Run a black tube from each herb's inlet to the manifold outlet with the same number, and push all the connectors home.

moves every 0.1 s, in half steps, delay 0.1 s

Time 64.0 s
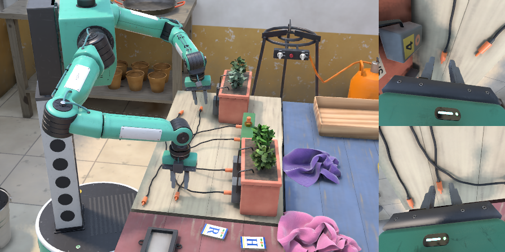C530 R492758594500600500599500487024e403681577 L513757752515598513401514510024e475702834

R490518500500502500500 L497518500498504499500
R487526500 L498526499498506499500
R490528500498502499500 L497528500500506500500
R494524501 L497526500
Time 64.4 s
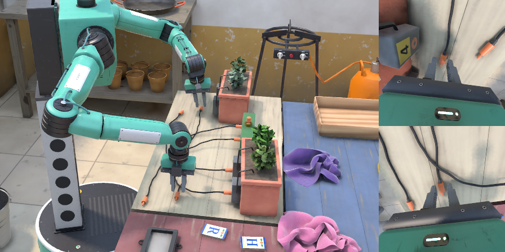C530 R490762594500600500599500486024e403680576 L513761752515598512402514512024e474704834

R497518500e513490497 L499518502
R499510502e515486497 L499510502
Re510490498
hold
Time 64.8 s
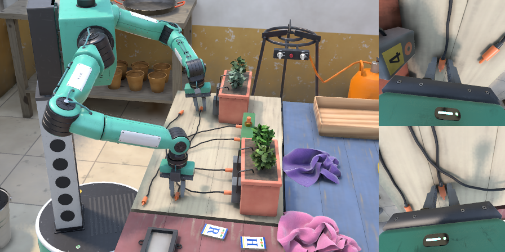C530 R490767594500600499599500486024e405678576 L513765752515598512402514513024e474706834

hold
hold
R497498500500500500476 L497502500500500500476
hold
hold
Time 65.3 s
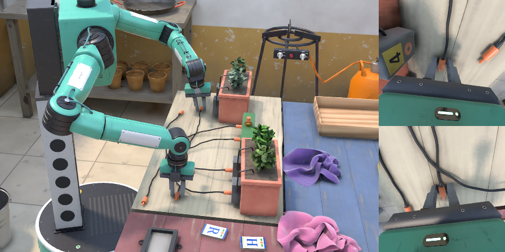C530 R490767594500600500599500486013e405678576 L513765752515598512402514513014e474706833

hold
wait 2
R497494503 L499498502
R497490503 L499494502
R495476503 L497480500
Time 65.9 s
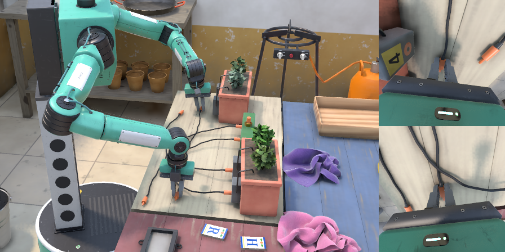C530 R490766594500600499599500486013e405678576 L513765752515598512402514513013e474706833

R488458506 L496462499e508480499
R480438509 L494444498e513470500
R471422510 L493426499e514464501
R465412508 L493412499e514460501
